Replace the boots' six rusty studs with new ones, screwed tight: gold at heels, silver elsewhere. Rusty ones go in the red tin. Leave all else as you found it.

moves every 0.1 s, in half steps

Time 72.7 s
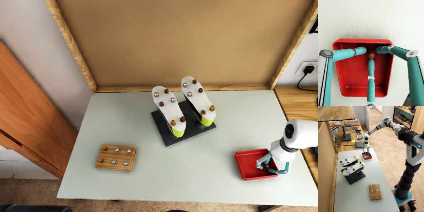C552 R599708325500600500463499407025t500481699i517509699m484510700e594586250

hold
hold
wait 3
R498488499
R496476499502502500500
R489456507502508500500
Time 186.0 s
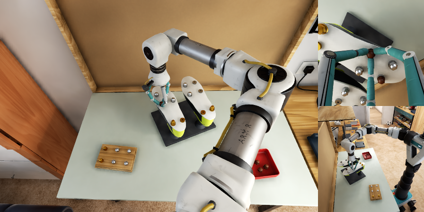C552 R488668385500600500461500592013t500487699i511506699m489506699e553585326

R500498498500508500500t500499500i500500499m499500500
R500498498500522500500t500498500i501501500m499501500
R500498498500540500500t500498500i501501500m498501500
R499496496500572500500t500498500i502501500m498501500
R499496496500604500500t500497500i503502500m497502500e502498500
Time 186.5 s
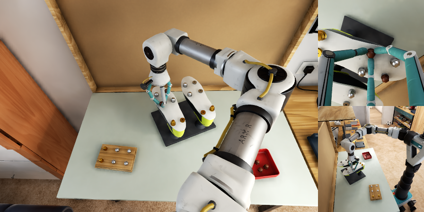C552 R488668385500600500479500598018t500484699i514507700m486508700e553585325

R497496497500626500500
R497498497500636500500m498501500
R498496499500640500500i501501500
R497498497500642500500e500498500
R499498496500644500500t500499500
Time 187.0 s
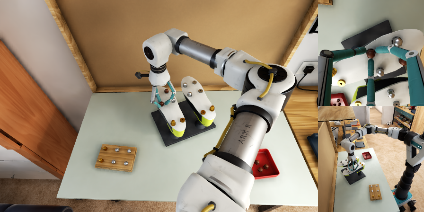C552 R488668385500600500562500578024t500482699i517509700m484509700e553585325

R497498497500644500500
R498496499500644500500
R498496499500642500500
R500496498500642498500e498500500
R499498496500642498500
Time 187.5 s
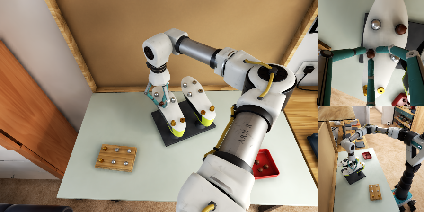C552 R488668385500600500600500494025t500481700i517509700m484509700e553585325

R499498496500644498500
R497498497500644500500e500494500
R498498499500644500500
R498496499502642500500
R498496499502642500500
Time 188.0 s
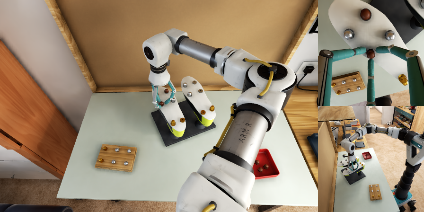C552 R488668385500600500551500414025t500481700i517509700m484509700e553584326

R499498496500642500500
R499498496500644500500
R499498496500644500500
R498496499500644500500e500496500
R498496499500644500500
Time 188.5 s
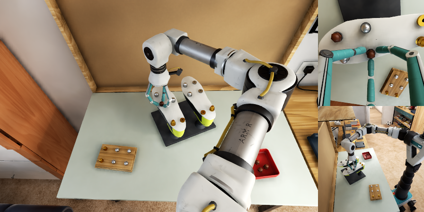C552 R488668385500600500459500409025t500481700i517509700m484509700e553584325

R498496499500642500500
R499498496500642500500
R499498496500642500500
R499498496500638500500t500503500i497499500m503499500
R500498498500616500500t500505500i495498500m505498500
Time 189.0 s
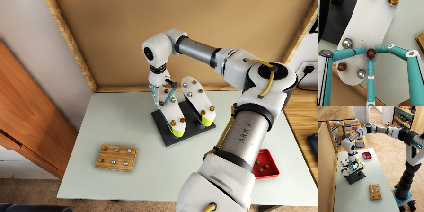C552 R488668385500600500402500481024t500481699i516509700m484509700e553584325

R500498498500588500500t500505500e500498500
R498498499500556500500t500505500i495497500m505497500
R498496499500532500500t500505500i499500500m505497500
R497496497500510500500t500501499i498499499m501499499
R499496496500486500500t500504498i493497497m506496497
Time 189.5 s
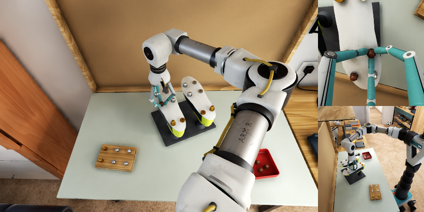C552 R488668385500600500402500522015t500487700i513507700m489507700e553583326

R497498497500444500500t500508497i487493495m511493495
R500496498500402500500i489494496m510493496
R500496498500372500500
R500496498500356500500m511495496
R498496499500352500500i490493496e500500500
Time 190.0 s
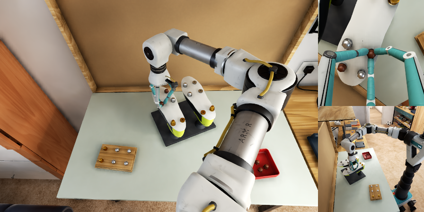C552 R488668385500600500407500463013t500487699i511507699m488506700e553584325

R498496499500350500500i490492496m512494495
R497496497502348500500t500508497
R499496496502348500500m513494495
R499496496502348500500
R500496498500350500500i489492495e500500500
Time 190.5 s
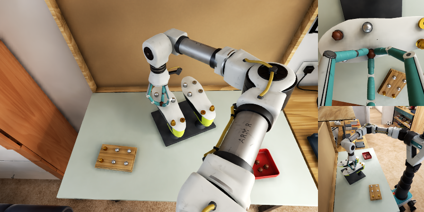C552 R488668385500600500483500402013t500487699i511507699m489507699e553584325

R500496498500350500500t500509497
R500496498500348500500m514494495
R500496498500348500500t500510497i488491495m515493494
R500496498500348500500
R500496498502348500500
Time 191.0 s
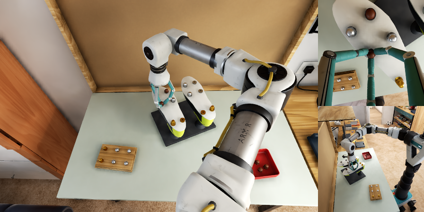C552 R488668385500600499575500433013t500487699i511507699m489506699e553584326

R500496498502348500500e500498500
R500496498502348500500
R500494498500350500500
R500496498500350500500
R500496498500350500500
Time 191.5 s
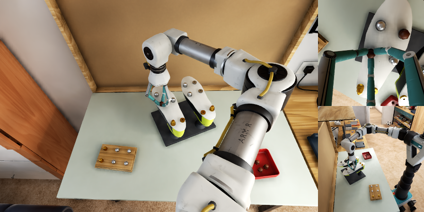C552 R488668385500600500596500528013t500487699i511506699m489506699e553584325

R500496498500348500500
R498496499500348500500
R498496499500348500500e500498500
R498496499500348500500
R500494498500348500500
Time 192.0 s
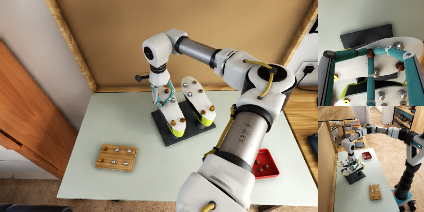C552 R488668385500600500526500597013t500487699i511506699m489506699e553585326

R500494498500356500500
R499496496500394500500
hold
R497496497
hold
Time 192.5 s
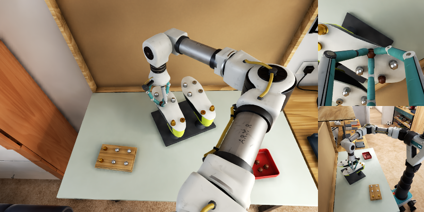C552 R488668385500600500461500592013t500487699i512506699m490507699e553585325

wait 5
R497494497
hold
hold
R497494497502502500500t500506498i493496497m507496497
R497494497502508500500t500499500i500500501m501500500
R497494497500522500500i501500500m499500500
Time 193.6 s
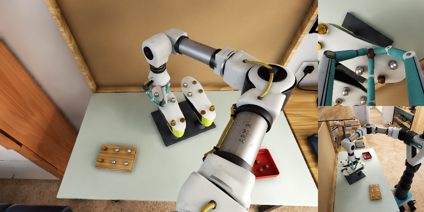C552 R488667385500600500462500592014t500487699i512506700m489507699e553585325

R498494499500540500500t500498500i502501500m499501500
R498496499500576500500t500498500i502501499m499501499
R500498498500610500500t500497500i503502500m498501500e500498500
R499498496500634500500t500497500i503502500m497501500
R499498496500646500500m498501500
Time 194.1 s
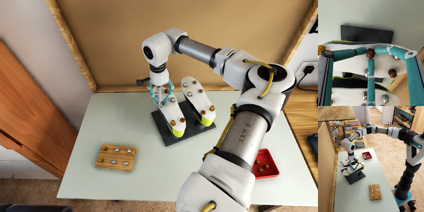C552 R488667385500600500513500599022t500482699i515508699m486509699e553585326

R499498496500650500500m498501500
R500498498500652500500
R500498498500654500500e502496500
R498498499500654500500m499500500
R497496497500654500500
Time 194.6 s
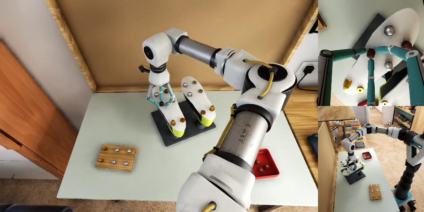C552 R488667385500600500591500541024t500481699i517509700m484510699e553584326

R497496497500652500500i500501500
R499496496500652500500
R500498498500654500500
R500498498500654500500e500498500
R498498499500654498500
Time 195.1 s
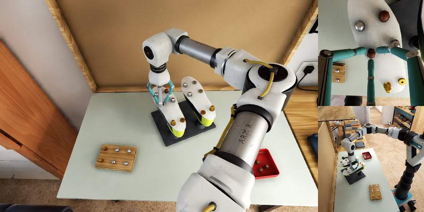C552 R488667385499600500582500443025t500481699i517510700m483509699e553584325

R497496497500652498500
R497496497500652500500
R499498496500654500500
R500498498500654500500
R500498498500654500500e500498500
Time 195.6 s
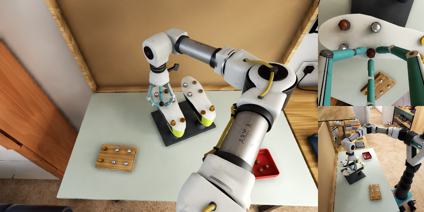C552 R488667385500600500493500400025t500481699i517510700m483509699e553584325

R498498499500654500500t500499500
R498496499500652500500
R497496497500652500500
R499498496500652500500
R499498496500648500500t500502500i498498500m502499500e500496500
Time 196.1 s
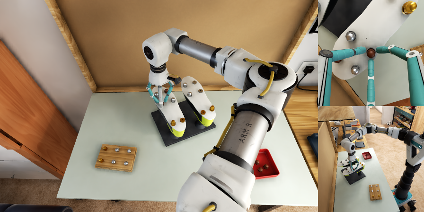C552 R488667385500600500411500454026t500480699i517510700m483509699e553584325

R499498496500624500500t500505500i496497500m504498500
R498496499500592500500i496497500
R498496499500558500500t500505500i495498500m504498500
R498496499500532500500t500505500i495498500m504498500
R500496498500510500500t500499500i499500500m504498500
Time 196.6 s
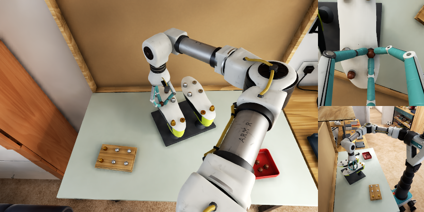C552 R488667385500600500401500514015t500486700i512507700m488507700e553583326

R500496498500486500500t500502499i497499499m502499499
R498498499500444500500t500506498i492496497m506496497
R499498496500404500500t500511497i487493495m511493495
R497498497500372500500t500508497i489493495m510494496
R497496497500358500500i490493496
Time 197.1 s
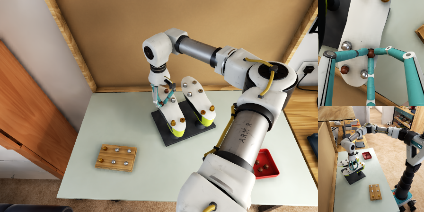C552 R488667385500600500403500476013t500487699i511507700m488506699e553584325

R498496499500354500500m511495496e500500500
R498496499502352500500m511496496
R498496499502350500500
R497496497502350500500
R497496497500350500500
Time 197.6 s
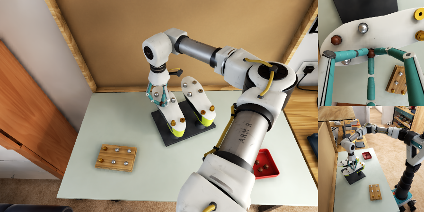C552 R488667385500600500467500405013t500487699i511507700m489507699e553584326

R498496499500350500500
R498496499500350500500e500500500
R500496498502350500500
R499496496502350500500
R499496496500350500500
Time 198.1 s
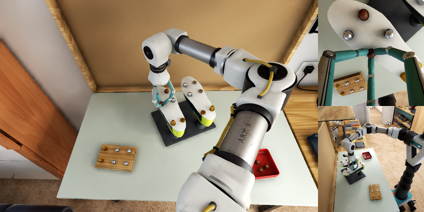C552 R488667385500600500563500422013t500487699i511507700m489507699e553584326

R498496499500352500500
R498496499500352500500e500500500
R498496499500350500500
R497496497500350500500i491492496m511496497
R498496499500350500500
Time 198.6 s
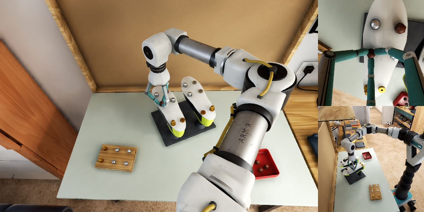C552 R488667385500600500599500511013t500487699i511507700m489507699e553584326

R498496499500350500500
R500496498500350500500
R500496498500350500500i490492495m512496495e503500497
R498496499500350500500t500509498i488491495m514495495
R497496497500350500500t500507498i490493496m511496496
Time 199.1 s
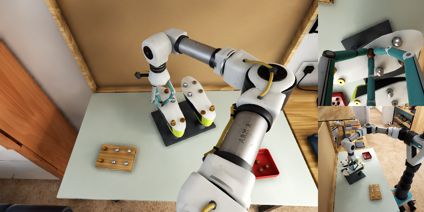C552 R488667385500600500544500590013t500487699i511506699m489507699e553584326

R497496497500352500500
R497496497500358500500m511497497
R497496497500396500500
R497496497500438500500
hold
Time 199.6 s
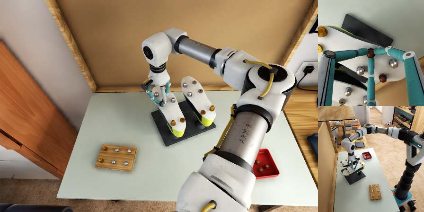C552 R488667385500600500463500593013t500487699i511506699m489507700e553585326

hold
hold
hold
R498496499500504500500t500505498i493495497m508497497
R498496499500510500500t500502499i498498499m503499499
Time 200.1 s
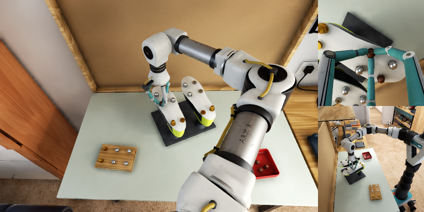C552 R488667385500600500461500592014t500486699i511506699m489507699e553585326

R498496499500522500500t500499500i501500500m499500500
R499496496500540500500t500499500i501501500m499501500
R499496496500574500500t500498500i501501500m498501500e502498500
R499498496500606500500t500498500i502502500m498501500
R500498498500628500500t500497500i503502500m497502500
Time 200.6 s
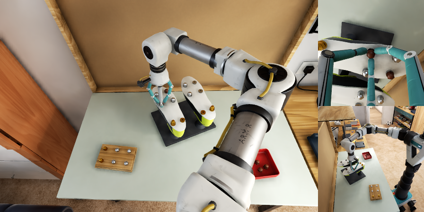C552 R488667385500600500502500600020t500483699i514508700m486508700e553585326

R500496498500640500500t500498500
R500496498500644500500i502501500m498501500e500498500
R499498496500646500500
R497498497500646500500t500499500
R497498497500646500500
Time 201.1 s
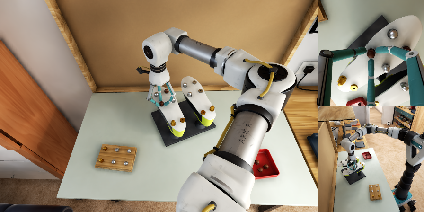C552 R488667385500600500583500555024t500481699i516509700m484510700e553585326

R497498497500646500500e500498500
R500498498500646500500
R500498498500646500500
R500498498500646498500
R498498499500646498500
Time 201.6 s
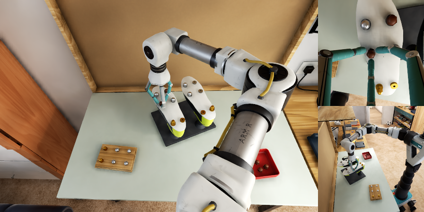C552 R488667385500600500592500461025t500481699i516509700m484510700e553584325

R497498497500646498500
R497496497502646500500e500494500
R499496496502646500500
R500496498500646500500
R498498499500646500500
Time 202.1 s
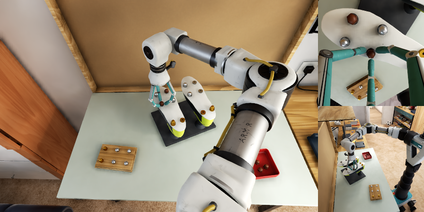C552 R488667385500600500519500402025t500481699i516509700m484510700e553583325

R498498499500646500500
R497498497500640500500t500502501i497498500m503498500
R499498496500618500500t500504501i495497500m505497500
R499498496500588500500t500505500
R500498498500556500500t500506500i495497500m505497500e500494500
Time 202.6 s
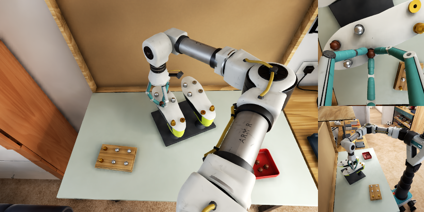C552 R488667385500600500442500419016t500485700i513507700m488508700e553584325

R498496499500532500500t500506500i499500500m501499500
R498496499500510500500t500502499i497498499m503498499
R497498497500486500500t500505497i491495496m508494496
R497498497500444500500t500509496i485492494m513491494
R499496496500402500500t500511496i484492493m514491494
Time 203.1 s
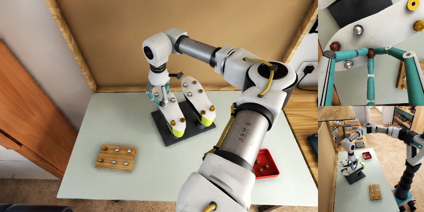C552 R488667385500600500447500415013t500487699i511506700m489506699e553583326

R500496498500370500500m514493494
R498496499502356500500
R498496499502350500500m515494494
R497496497502348500500i487491495
R497496497500348500500e500498500
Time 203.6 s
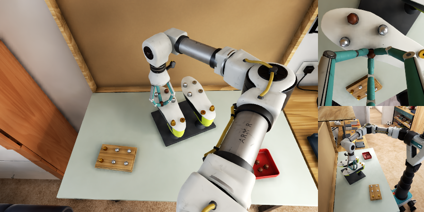C552 R488667385500600500539500408013t500487699i511507699m489506699e553584326

R497496497500348500500
R498496499500348500500
R498496499500348500500
R500496498500348500500
R500496498500348500500i486490494m515494495
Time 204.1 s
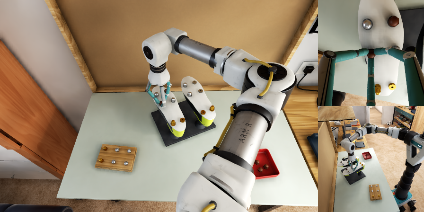C552 R488667385500600500599500486013t500487699i511507699m489506699e553584326

R500496498500348500500
R500496498500348500500e502502500
R498496499500348500500
R497496497500348500500
R498494499500348500500
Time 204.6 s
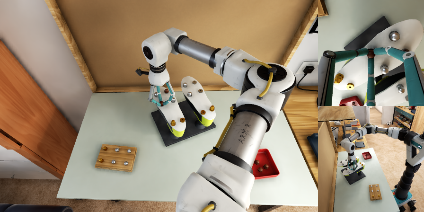C552 R488667385500600500564500577013t500487699i511506699m489507699e553585326

R498496499500348502500e503496497
R498496499500348502500i486491494m516494494
R498494499500356500500
R497492497500394500500
R497490497500438500500
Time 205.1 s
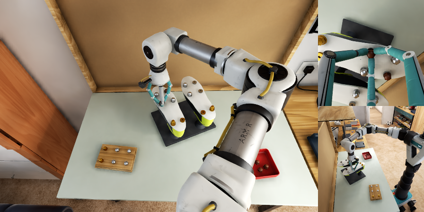C552 R488667385500600500478500598013t500487699i512506699m490507699e553584326

hold
R499494496
Ri484493494m513492495
hold
hold
